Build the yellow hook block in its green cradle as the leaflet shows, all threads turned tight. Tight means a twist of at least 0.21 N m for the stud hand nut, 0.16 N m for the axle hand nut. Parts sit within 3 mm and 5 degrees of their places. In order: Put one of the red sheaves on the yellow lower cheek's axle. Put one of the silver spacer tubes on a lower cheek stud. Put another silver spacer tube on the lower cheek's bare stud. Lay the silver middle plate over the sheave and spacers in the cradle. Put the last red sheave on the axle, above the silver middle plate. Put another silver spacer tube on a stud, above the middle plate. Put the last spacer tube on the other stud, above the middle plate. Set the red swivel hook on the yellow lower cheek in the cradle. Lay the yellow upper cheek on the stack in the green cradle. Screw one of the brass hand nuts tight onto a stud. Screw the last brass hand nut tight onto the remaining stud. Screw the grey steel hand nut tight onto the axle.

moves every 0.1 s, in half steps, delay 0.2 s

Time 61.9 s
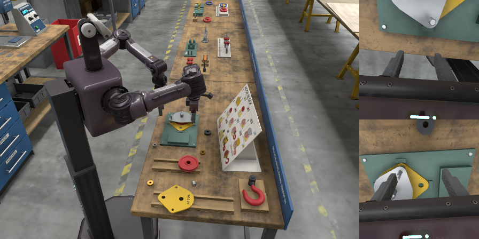C537 R518741569501600501491501400095e514646496 L468747598500600500491500400056e412649640

R484518392 L472506506
R484518392 L482504503
R484516392 L491502502
R481518392e486504405
R482518393 L497498500
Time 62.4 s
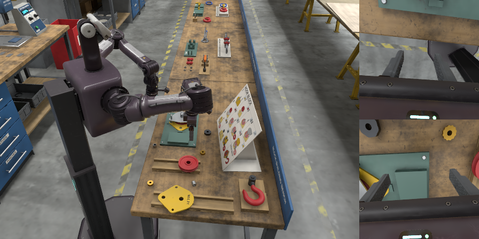C537 R514746539500600501492501400110e516648468 L459749600500600500491500400056e406650642

R482516396500498500500
R484516405
R486514415
R488510434
R490508450
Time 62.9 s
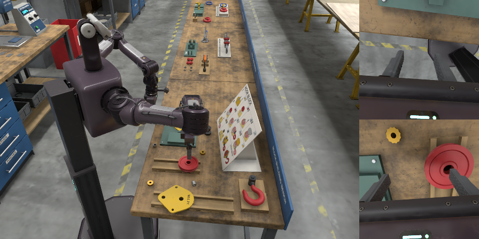C537 R510751509500600502493502400110e508652441 L459749600500600500491500400056e406650642

R494504465
R494502479
R496500491
hold
hold
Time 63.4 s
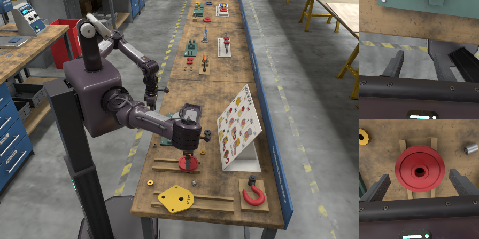C537 R509752501500600501493501400110e502654432 L459749600500600500491500400056e406650642

R498498501
hold
hold
R498498501
R498498504 L497500502
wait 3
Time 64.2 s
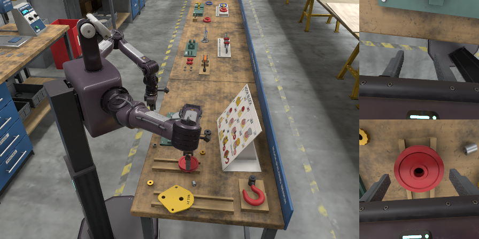C537 R509752501500600501493501400110e503654433 L459749600500600500491500400056e406650642

R499508498497500500500
R499518498
R497526500
R497528500500500500476
R497522500
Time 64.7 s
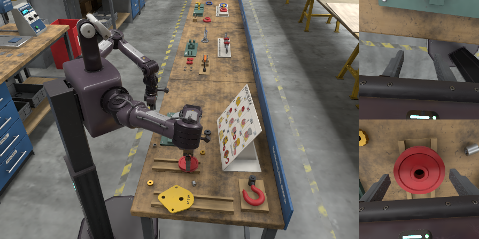C537 R509756501500600500493500400110e504655435 L459749600500600500491500400056e406650642

R497512500
R497506500
hold
hold
hold
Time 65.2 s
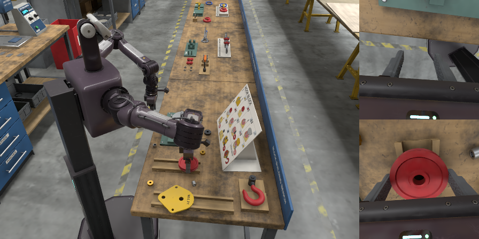C537 R509760501500600500493500400100e505656436 L459749600500600500491500400056e406650642

hold
R497488500 L498500491500500500485
R497478502 L500502477500504500500
R498468514 L500504457500520500500e533496488
R496464531e515492524 L500508443500538500500e546496481
R495458556 L500508437500558500500e556498471
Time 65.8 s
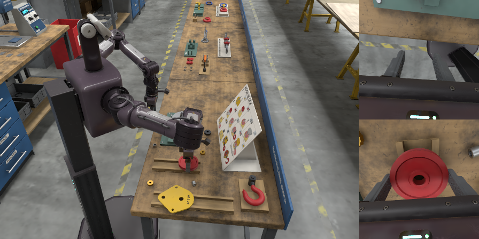C537 R509757502500600500493500400100e505655436 L459750595500600500484500401040e410650641

R493462578 L501510434500574500500e558498467
R495468596 L502510433499584498500e555496466
R492472603500502500500 L502510433497586500500e554496462
R491474604 L501508432498586501500
R490476603 L500508430500588500500
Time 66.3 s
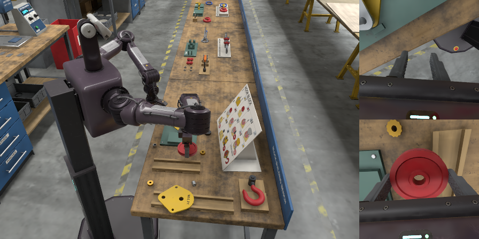C537 R508748524500600499492499400100e514651457 L461753577500600500424500434041e425649632

R490476603502502499500e512488609 L502508429500588500500
R490478603e501470612 L501510432499588498500
R491478604e493474608 L501510434499586498500
R492478606500502500500e488490601 L500508437500582500500
R492478603e482498599 L503506438500572500500
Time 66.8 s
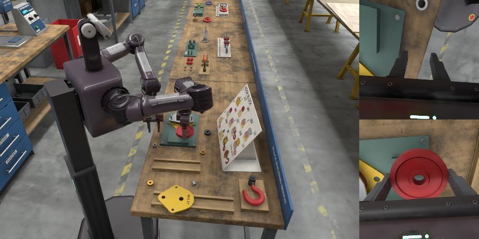C537 R505744552500600499491499400100e516646486 L462756558500600500401500513041e440648617

R492478603502502499500e475498596 L503506440499562498500
R491482602e468500594 L500506447499542498500
R490484600e461502594 L499506456499524498500
R492488589e455494586 L500504470500510500500
R493490578502502499500e452492579 L500502483500504500500
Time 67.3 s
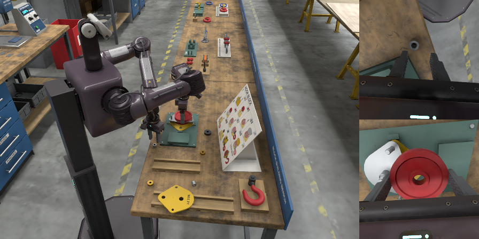C537 R503740583499600499489499401100e508646512 L464758542500600500419500559041e449648603

R496496561e458504564 L497500492
R496500545e466508548
R498504527
R498504511
R498502501500500500500
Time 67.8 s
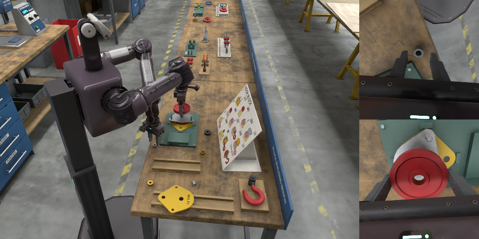C537 R502741597500600500488500401100e498646526 L464758541500600500420500560041e450648601

hold
hold
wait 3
R498494497
R496494495
hold
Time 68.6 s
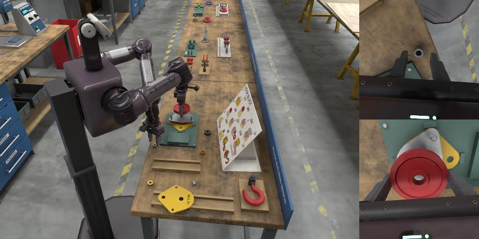C537 R502742597500600500488500401100e498647527 L464758541500600500420500560041e450648601

hold
hold
R499502498 L498506497
R500510497 L499516496500500497500
R499518498 L498524497
R499522498 L498528497500500500468
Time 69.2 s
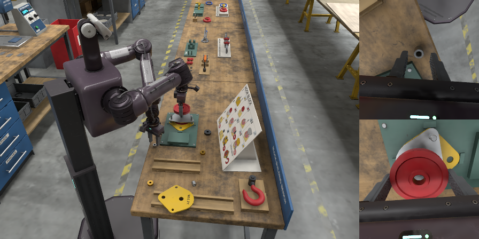C537 R502744597500600500488500401100e498648527 L464760541500600500420500560041e450650600

R496524498 L499522498
R498522497 L497512500
R498520497 L497504500
R496520498
R497512500
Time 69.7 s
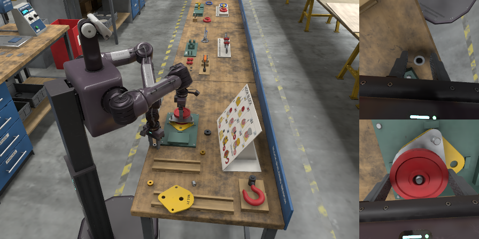C537 R502752597500600500488500401100e498653528 L464765541500600500420500560034e451653599

R499510498500500500510
hold
R498498497
hold
hold
